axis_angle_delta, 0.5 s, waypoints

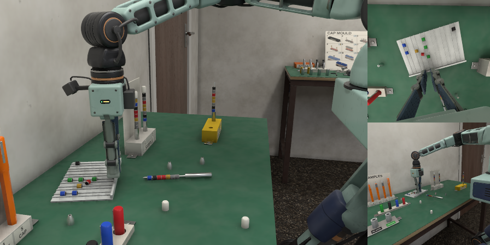R 568 94 43, 0 0 -100, 25 -97 0, 14. Base. Camera 298 717 340, 18 -94 -29, -98 -18 0

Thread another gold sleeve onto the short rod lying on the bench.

position: 6.9 3.7 -0.5; rotation: 0.08 -0.44 -0.89 1.1
base: 0.0 0.0 0.0
